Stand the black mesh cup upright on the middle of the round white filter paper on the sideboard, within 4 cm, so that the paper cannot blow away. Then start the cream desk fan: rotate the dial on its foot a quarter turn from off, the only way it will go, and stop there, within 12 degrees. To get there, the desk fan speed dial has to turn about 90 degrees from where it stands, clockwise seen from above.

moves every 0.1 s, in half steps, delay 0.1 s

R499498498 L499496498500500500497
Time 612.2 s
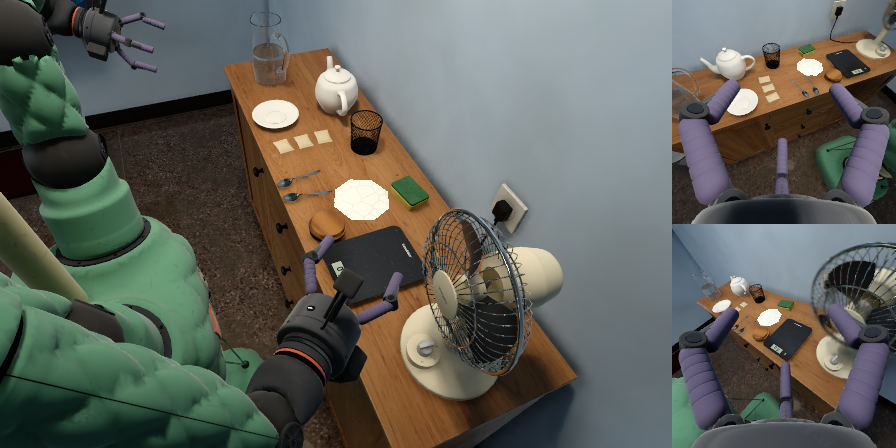C550 R514620330541522589588465468102e433539276 L403630485594535502518456412102e374546429

L510498501
L526502505501500504489
L555508510504502507500
L584512518505502512481
L606516523507502514500
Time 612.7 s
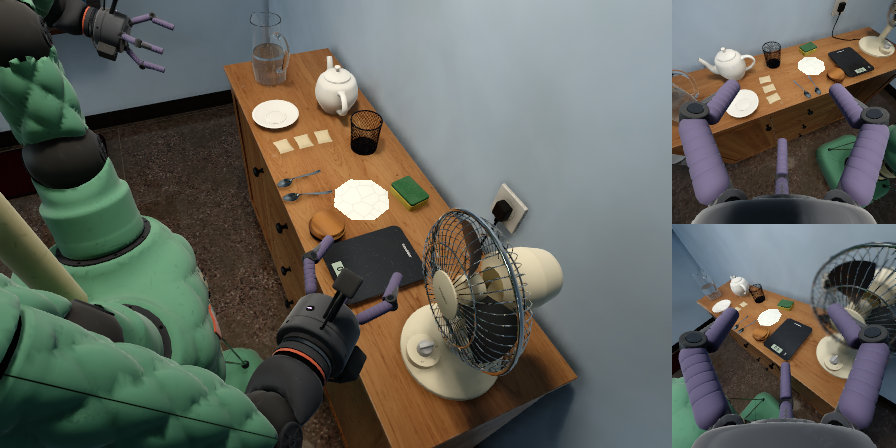C550 R514620330541522589588465468102e433539276 L412631487592538501518459411102e376546429

L615518526506502516473
L617518526508502519500
L617518526508500519485
L617518526508500517500
L617520526508500517491
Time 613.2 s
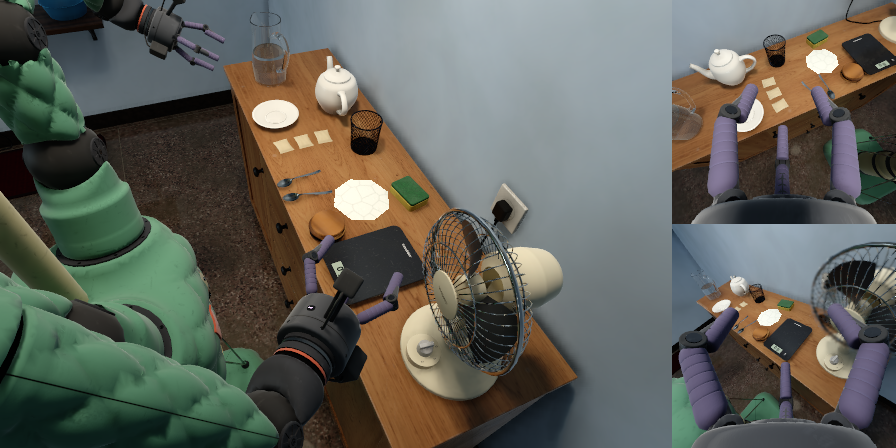C550 R514620330541522589588465468102e433539276 L436636493587549502521465409067e380545429

L617522526508502517500
L617522526508502517493
L617522526506502516500
L617524526506500516500
L615526526508500517500
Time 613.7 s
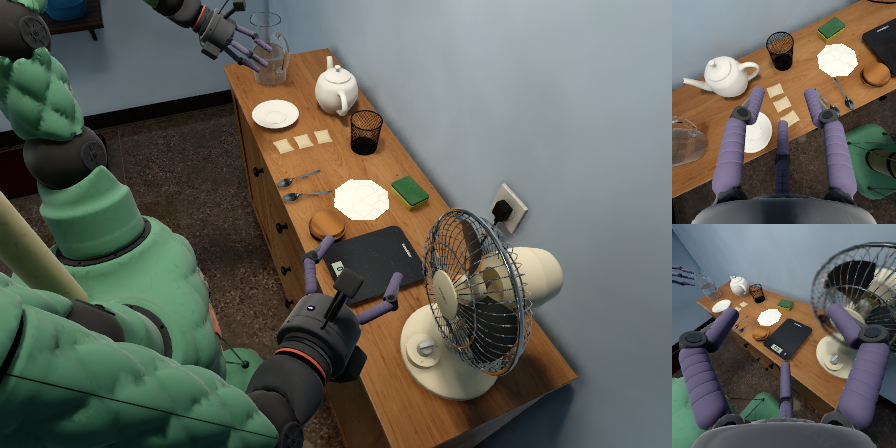C550 R514620330541522589588465468102e433539276 L465642500579561502524473407053e390549437

L615528526508500517500
L613528527508502517500
L611530527507502514500
L609532526507502514500
L607534524509500515500
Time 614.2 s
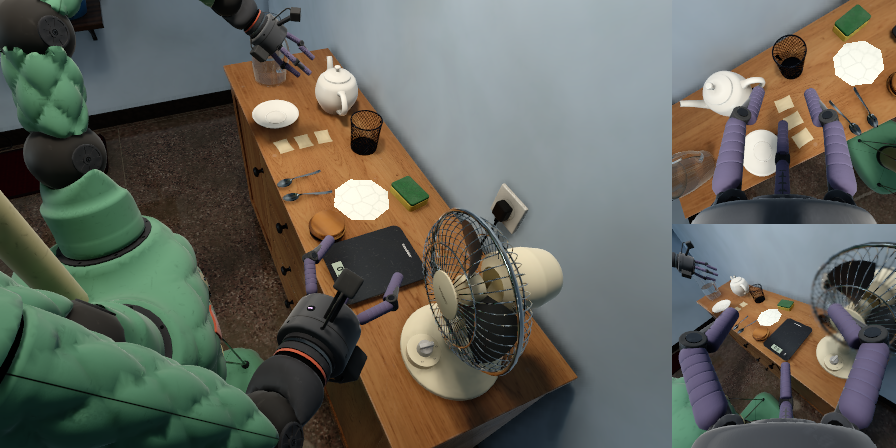C550 R514620330541522589588465468102e433539276 L491650506571571504525481405053e404557447

L604536523509500515500
L602538522509500515500
L597542523507502514500
L593548522507502514500
L586558520507502514500
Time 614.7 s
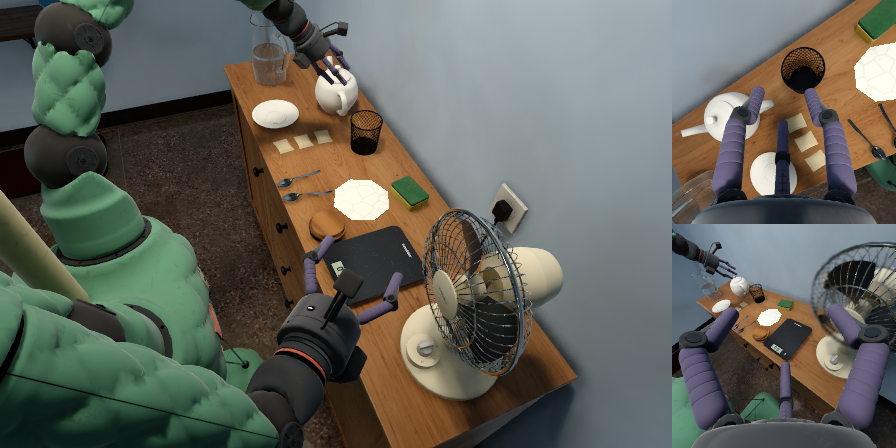C550 R514620330541522589588465468102e433539276 L514660512562578507525489404053e422568454

L577566516507500514500
L557562513507500512500
L537552508
L519530505503500505500
L506514500
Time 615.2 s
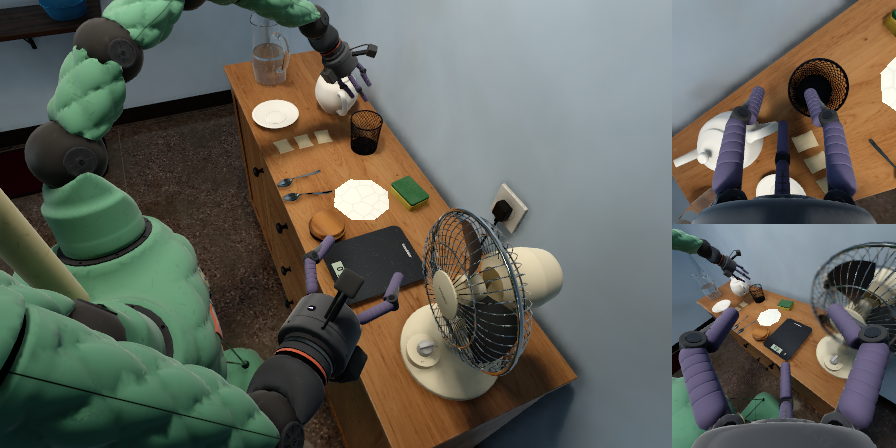C550 R514620330541522589588465468102e433539276 L526673515555583509525494403053e434581458

L501502498502500501500
hold
hold
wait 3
L497492497
hold
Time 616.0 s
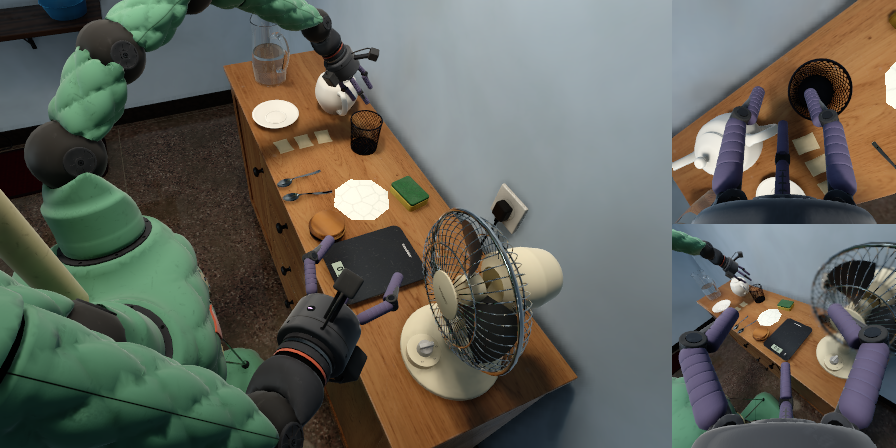C550 R514620330541522589588465468102e433539276 L527674515555583510525495403053e435582458

hold
hold
hold
L501512498
L502528499
L504552499
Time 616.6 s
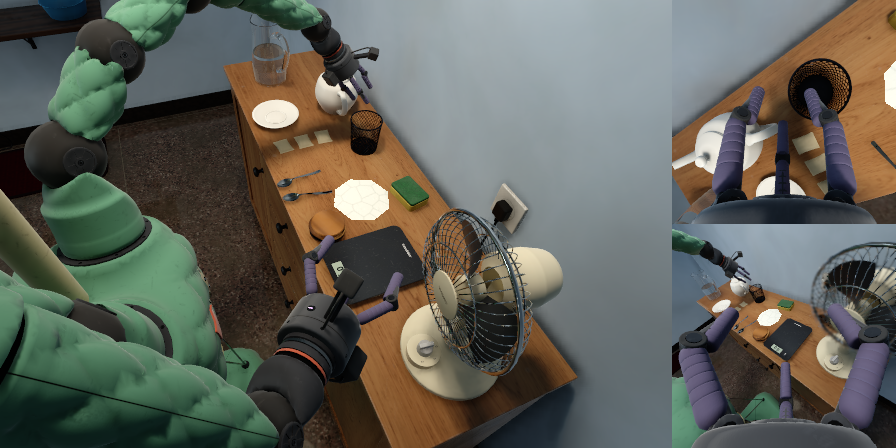C550 R514620330541522589588465468102e433539276 L527674515555583510525495403053e435582458

L506566502
L506572500
L506566500
L504546499500498500500
L501530498
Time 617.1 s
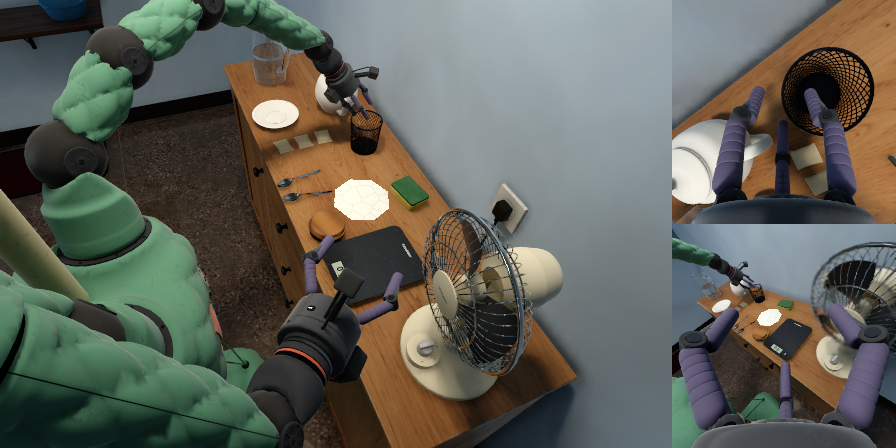C550 R514620330541522589588465468102e433539276 L528688515555583510525495403053e438591460

L499512498
L499504498
hold
L499496498500500500460
L498496499500500500460
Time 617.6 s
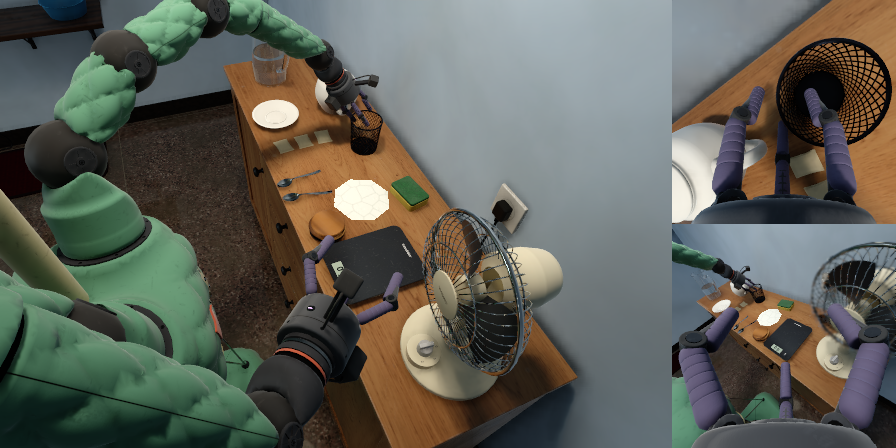C550 R514620330541522589588465468102e433539276 L529693515554583510526494404053e440595461

L498496499500500500460
hold
L499496498500500500460
hold
hold
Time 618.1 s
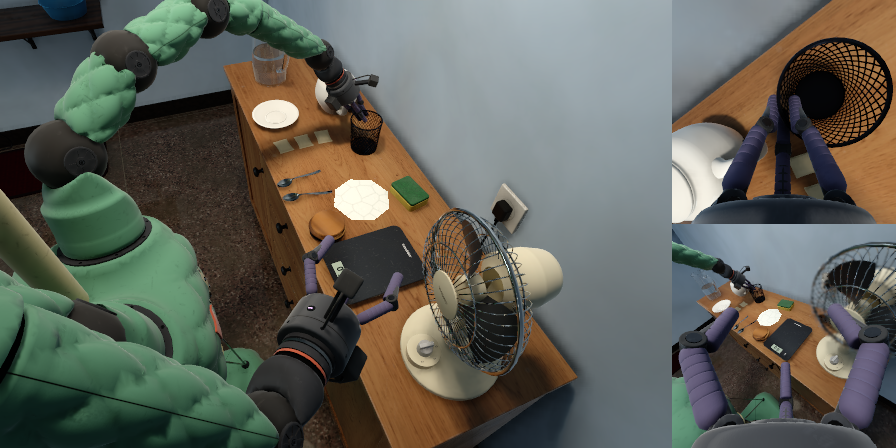C550 R514620330541522589588465468102e433539276 L528693515554583510526494404010e440595461

hold
L499494498
L499486498
L499476496
L498458491
L498446485
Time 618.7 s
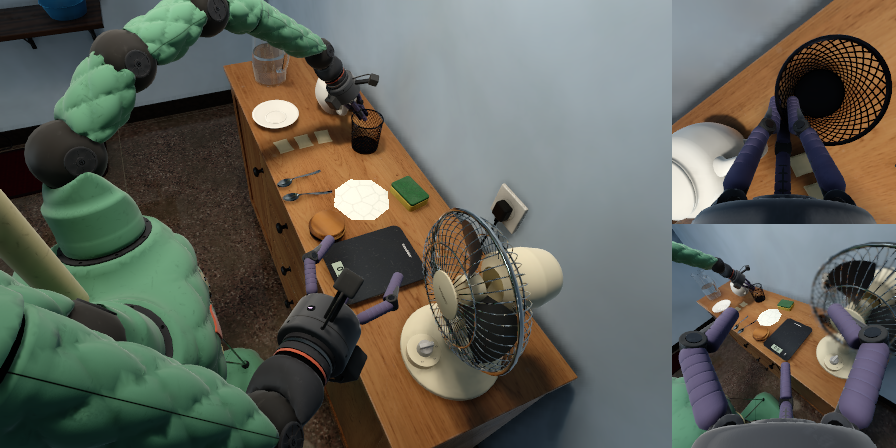C550 R514620330541522589588465468102e433539276 L529692515554583510526494404009e439594460

L498446483
L498458483
L499476489
hold
L499494498
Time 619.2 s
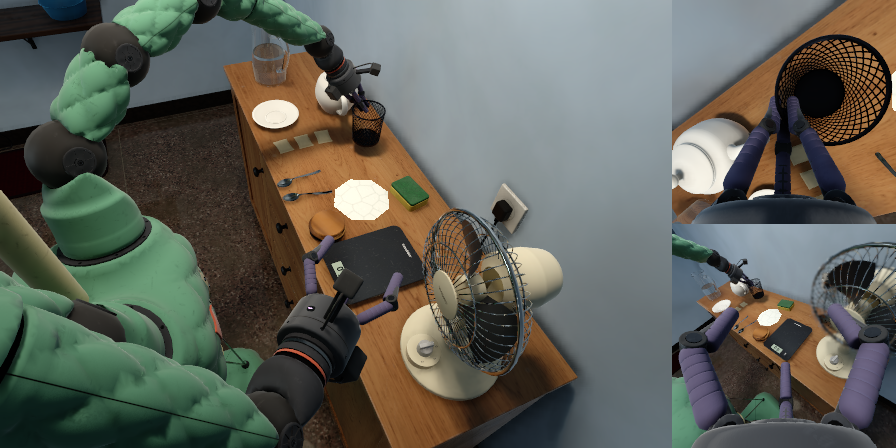C550 R514620330541522589588465468102e433539276 L528682512554583510526495404009e437586458

hold
hold
hold
R502502494494500498500 L499494481500504500500
R504508491487500495494 L498492460500508500500
R508518486473498491500 L498490427502514501500
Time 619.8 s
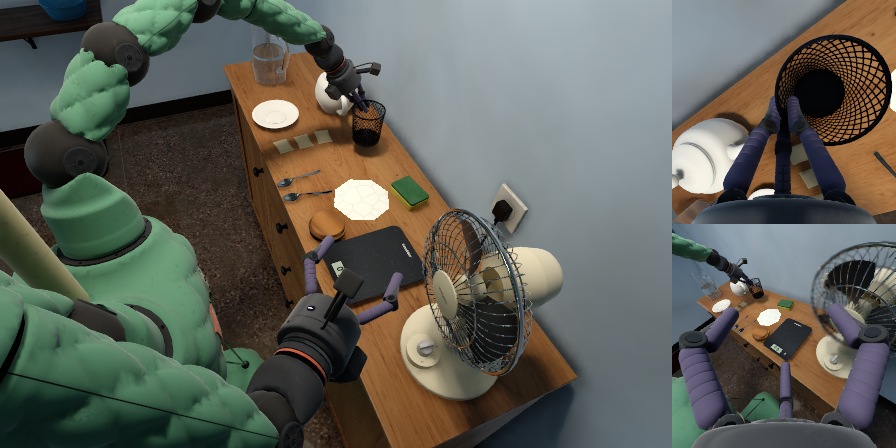C550 R514620330541523588588464469102e433539276 L528682512554584509525494403009e437586458

R511526482464498489490 L497490402500520500500
R514532479457496489500 L497490384500524500500
R514534479457494489486 L496492379500526500500
R514534479455492490500 L498496382500526500500
R516534477455492490496 L498498390498524499500
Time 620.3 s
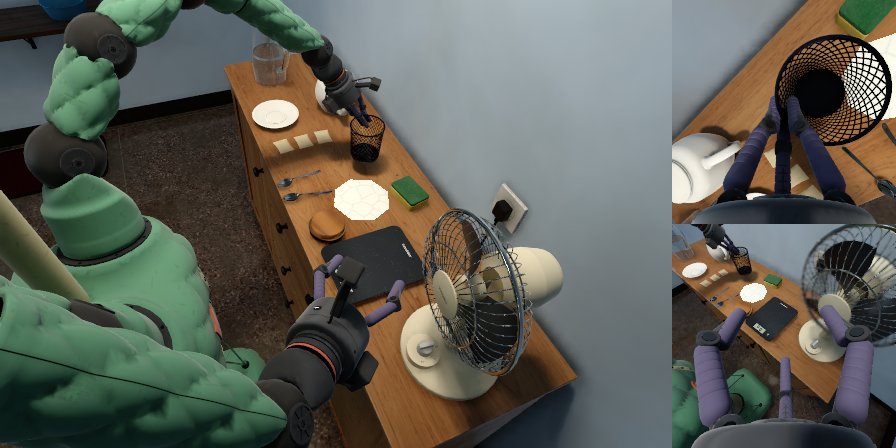C550 R517627326541544580585450485088e430538276 L528681488555583501509495400009e435575451

R516534477455490490500 L498502398498522499500
R514536479456488493495 L495506408500520500500
R514536479456488495500 L497514417500516500500
R516536479456486495496 L498520429500512500500
R516536479456486495500 L498528446
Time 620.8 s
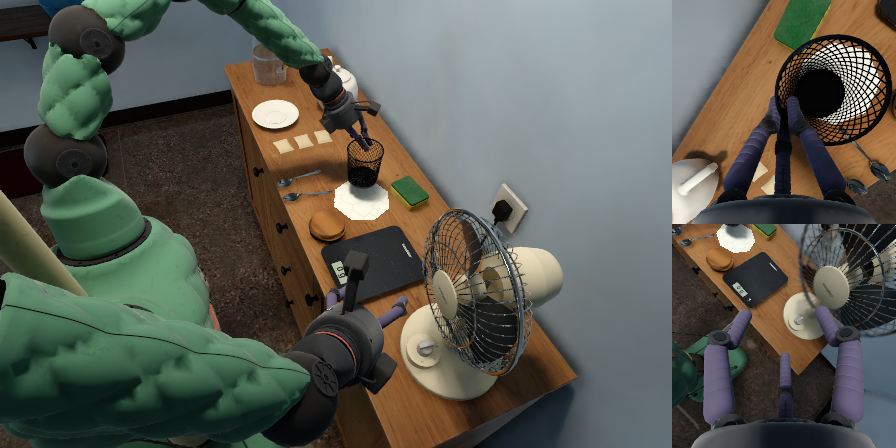C550 R521636322538567564582444511077e433538274 L528683466555583492493495400009e436572446

R516536479457484497496 L498532460500504500500
R515536481457484497500 L496534474
R515536481458484495494 L498532485
R518538480460488488500 L498524493
R523542477464492480493 L499516498
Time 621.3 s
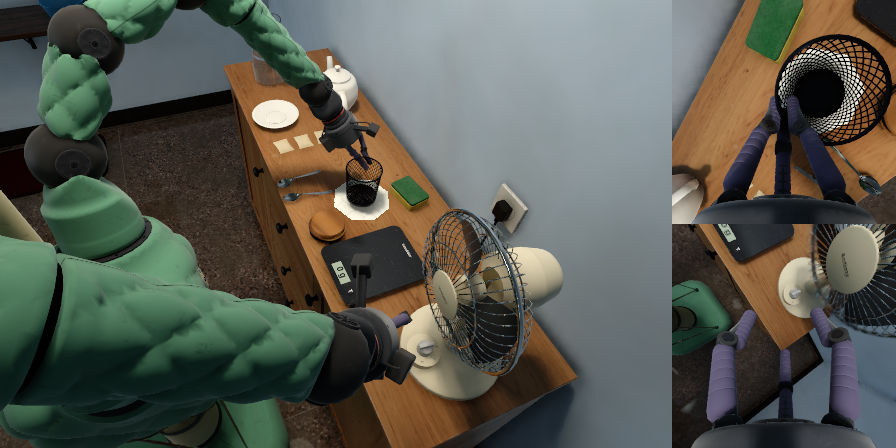C550 R525645317533584542577450539065e441537273 L528691459554584491491495401009e439576446

R528548478473496470500 L498506499
R532556479478498463497 L496502499500500500540
R537562477482498458500e567520505 L496498499500500500540
R537568477482498458500e583530505 L498496499500500500540
R539570479487496463500e597540502 L498496499500500500540
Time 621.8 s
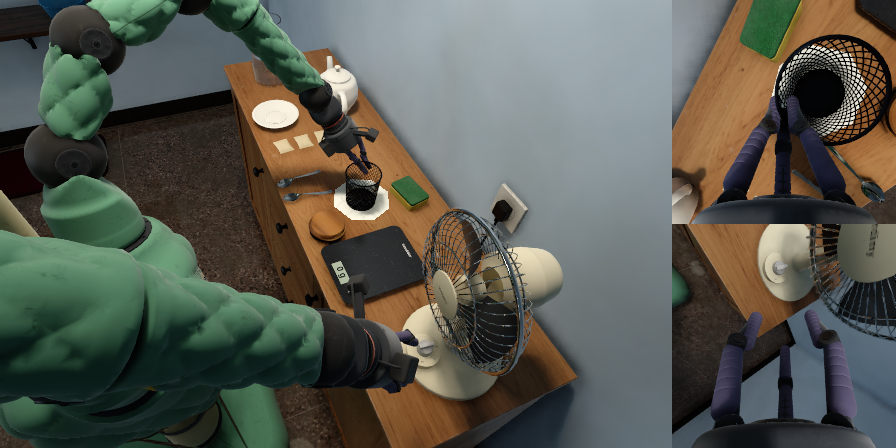C550 R532656314551582528564443551056e449540274 L528693459554584491491496401010e439577446

R536570482493490471500 L498496499500500500532
R532560490506484485500 L494486498
R526552496515478498500e591540474 L492476500
R522546504519474505500e590542470 L485460500
R519546507521472506500 L477440502
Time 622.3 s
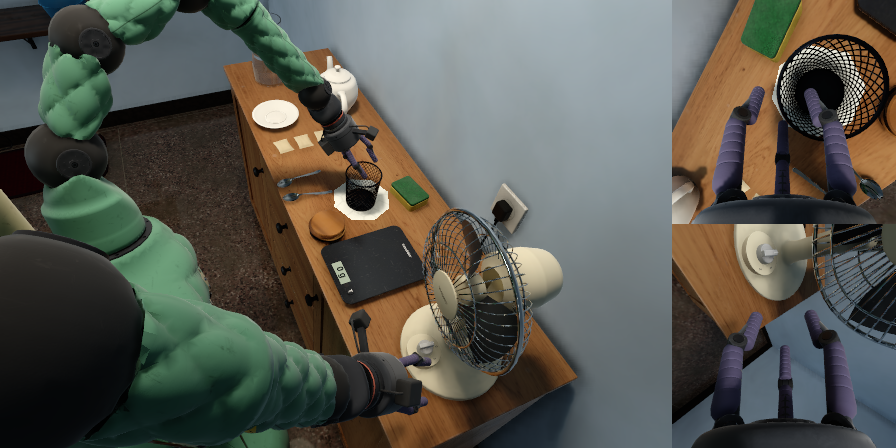C550 R541672311561571535547432557056e473550270 L527690459554584491491496401053e437574446

R520544511524470504500 L466422506
R519542515524466502500 L452404510
R517540521527464501500 L439398511498500499506
R518538527528464497500 L430396515
R515532531528464495500 L426404516500500500508
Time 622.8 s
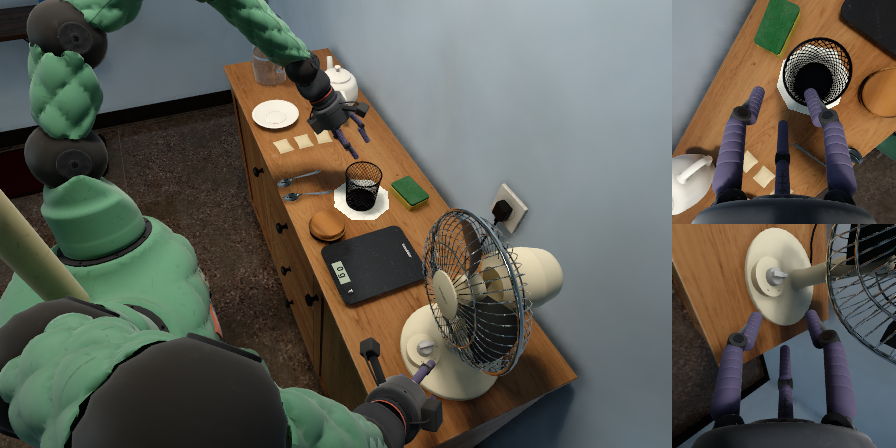C550 R546681314548565559536424554056e486560264 L519674461555583491491496400053e427562443

R514528535529464491500 L434422514
R510522534527468491500 L450446510
R507516529523474491500 L472470505
R505508522517482492500
hold
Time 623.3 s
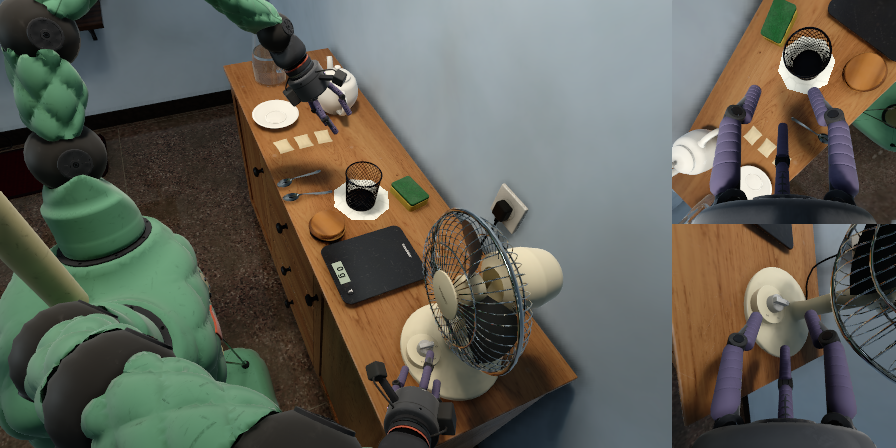C550 R549688322532546583517411543056e500579261 L507658463555583492491496400061e413551438

R499498504503496497500
hold
hold
hold
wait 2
R498494499
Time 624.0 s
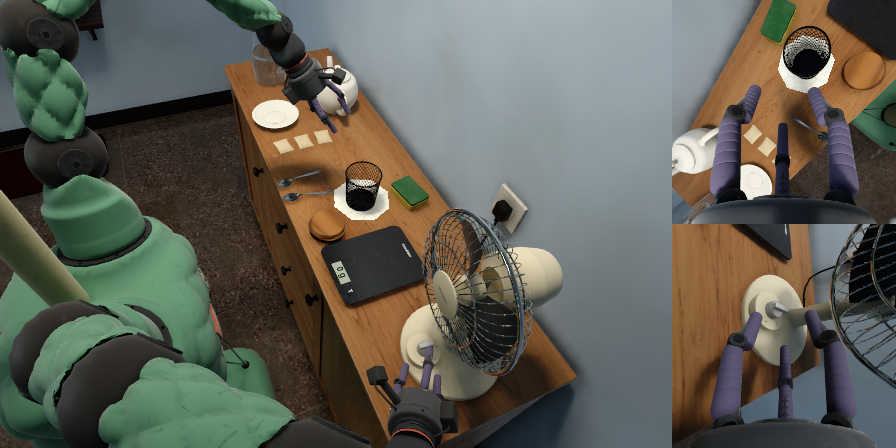C550 R549688323530544585514410541056e501580261 L507658464555583491491496400061e413551438

R496494499
hold
hold
hold
R502500509
R505506520
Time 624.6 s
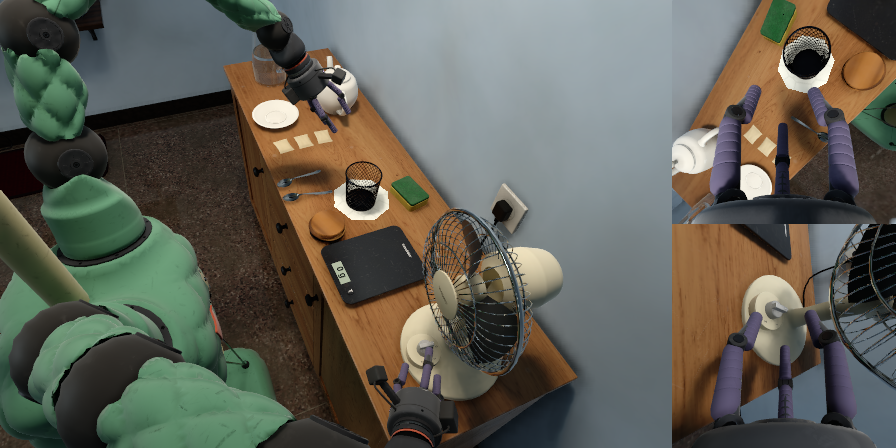C550 R549688323530544585515410541056e501580261 L507658463555583491491496401061e413551438

R511514536
R515522545500498500497
R516524550
R515524547
R514520543
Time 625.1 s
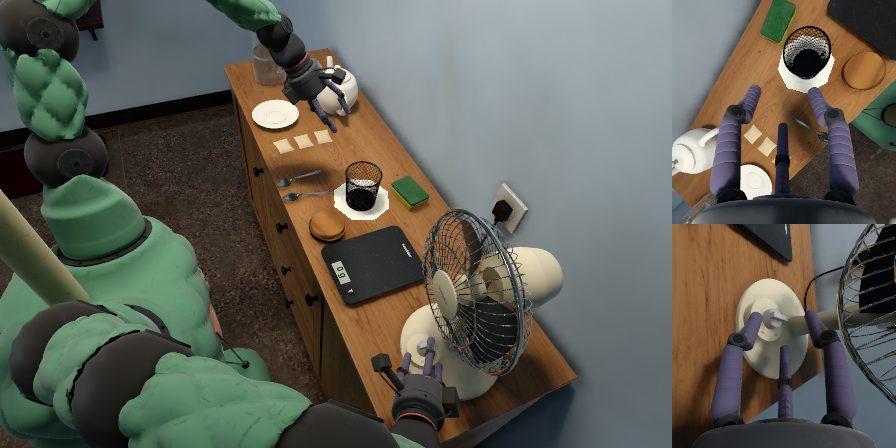C550 R552692330529544585514410541055e505584265 L507658464555583491491496400061e413551438

R511516536
R508512527
R504506516500500500475
R502504509
R499502504
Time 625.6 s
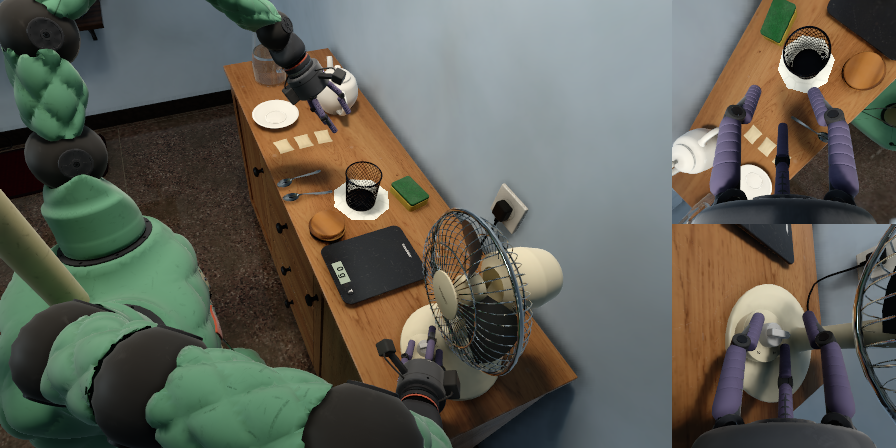C550 R555696338529544585514410541045e509588270 L507658464555583491491496400061e413551438

hold
hold
hold
hold
R499500502500506500500
R499500502500516500500
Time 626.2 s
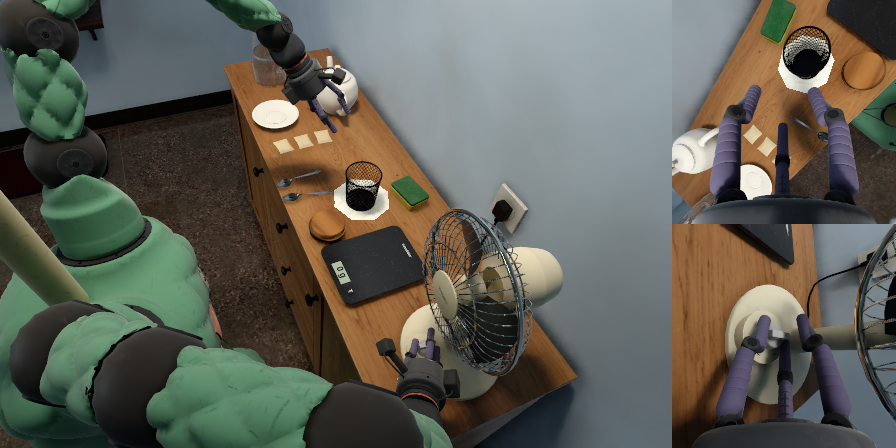C550 R555697338530544585515410541036e509589270 L506658463555583491491496400061e413551438

R499500502500528500500
R499500502500536500500
R499500502500542500500
R499500502500544500500
R499500502500544500500
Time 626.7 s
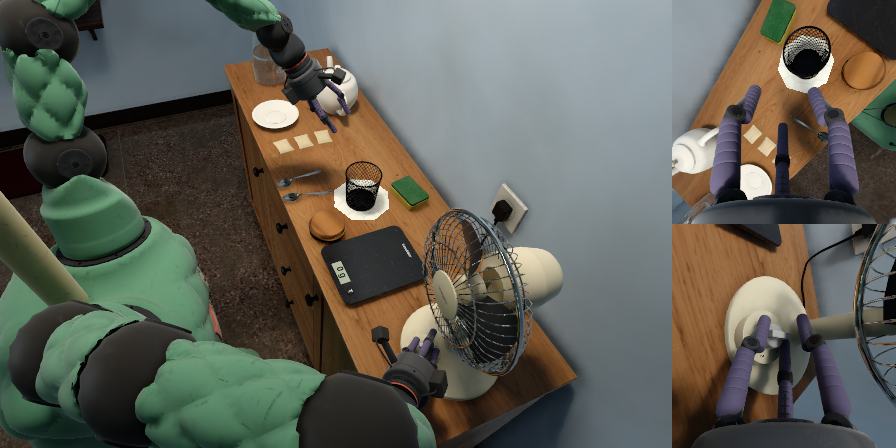C550 R555697338550544575524410536036e508587271 L506658463555583491491496400061e413552438

R501500502500544500500
R501500502501544502500
R501500502501544502500
R501500502501544502500
R501500502502546501500
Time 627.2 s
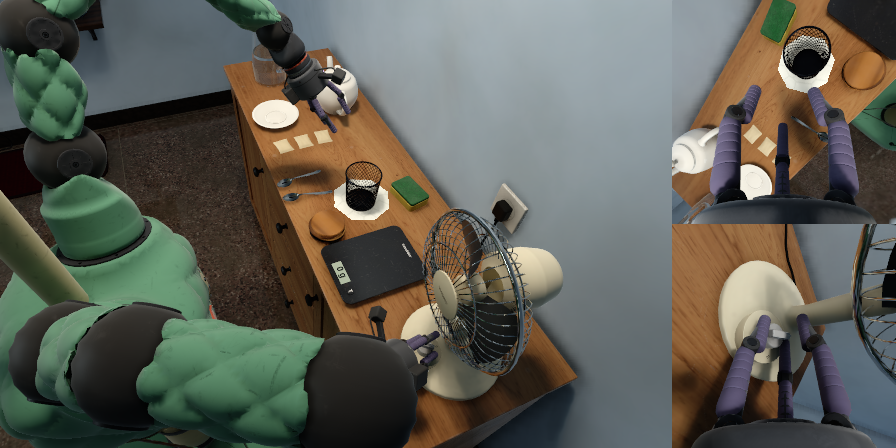C550 R555697338575544549536410525036e509587281 L506658464555583491491496400061e413552438

R501500502502546501500
R500500500502546501500
R500500500502544501500
R500500500502544501500
R500500500502544501500
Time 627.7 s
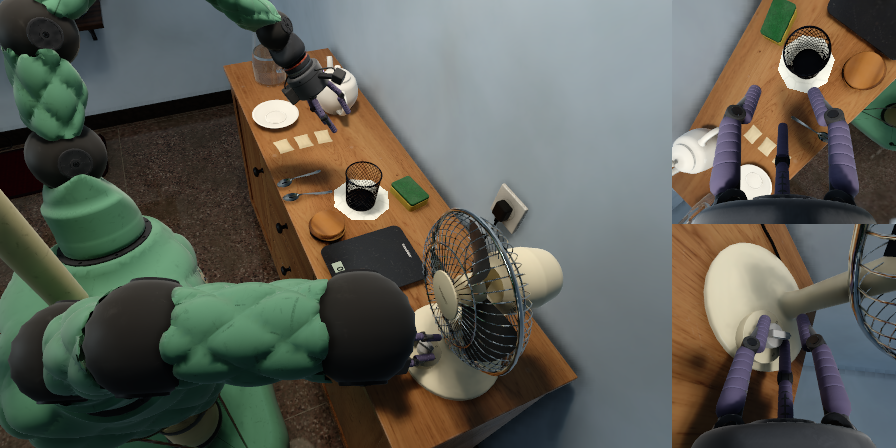C550 R555697338588544519543410510036e510588298 L506658464555583491491496400061e413551438

R500500500502546501500
R500500500502546501500
R500500500502546501500
R500500500502544501500
R500500500502542501500
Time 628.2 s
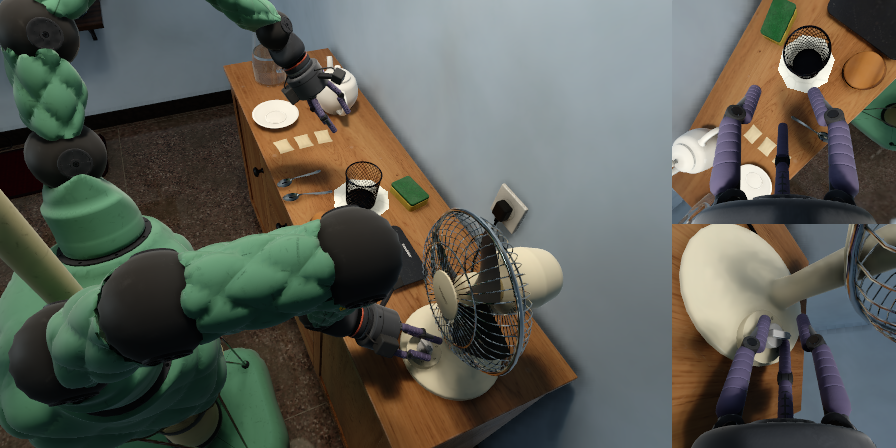C550 R555697338589544490544410496036e509588314 L506658464555583491491496400061e413551438

R501500498502534499500
R501500498502526499500
hold
R500500500502506501500
hold
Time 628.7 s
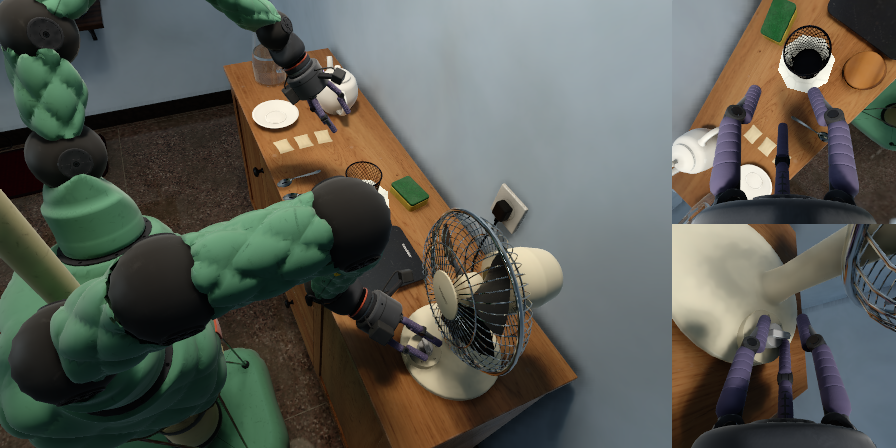C550 R555697338585544471542410486036e507588325 L506658464555583491491496401061e413551438

hold
hold
hold
hold
hold
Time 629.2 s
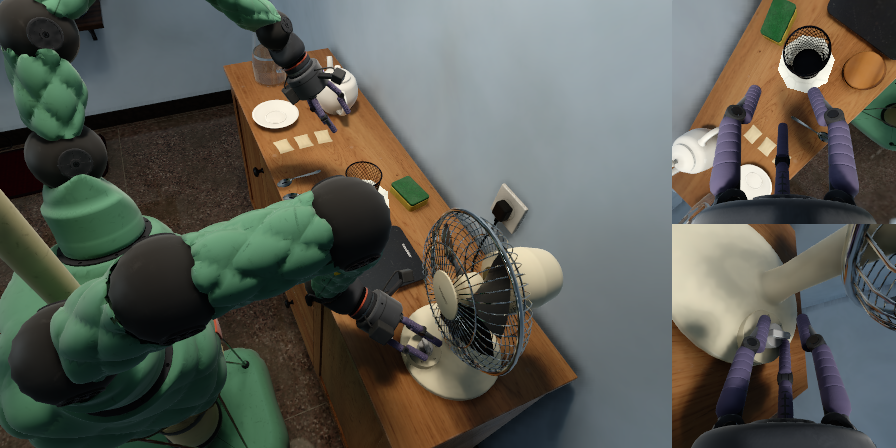C550 R555697338585544470542410486036e507588325 L506658464555583491491496401061e413551438

hold
hold
hold
hold
hold
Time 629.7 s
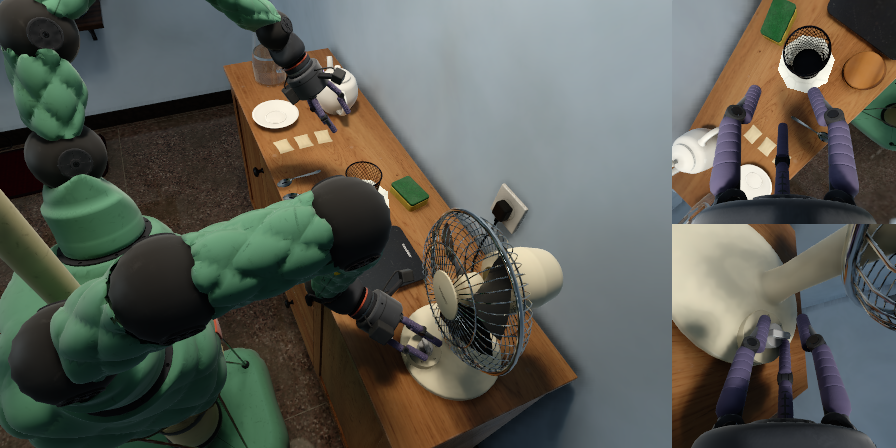C550 R555697338585544470542410486036e507588325 L506658464555583491491496401061e413551438

hold
R500498500502500501517
R500496500
hold
R500494500
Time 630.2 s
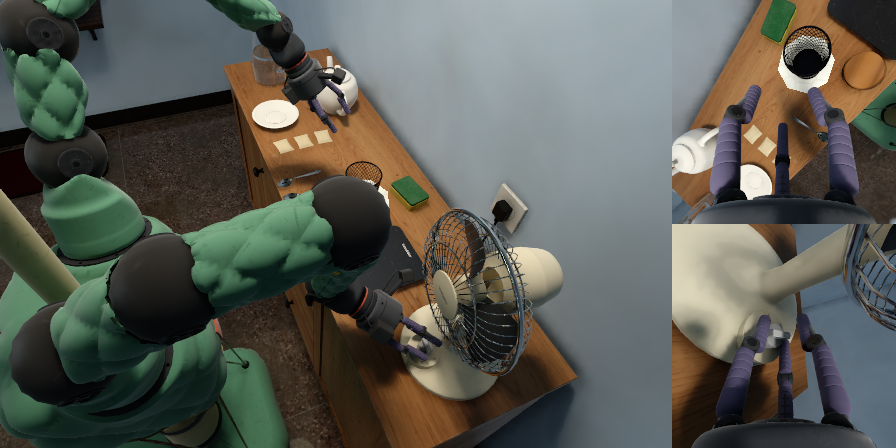C550 R555697338585544470542410486036e507588325 L506658464555583491491496401061e413551438

R493490502
R481484503
R462474511
R444462516501500498505
R430452521
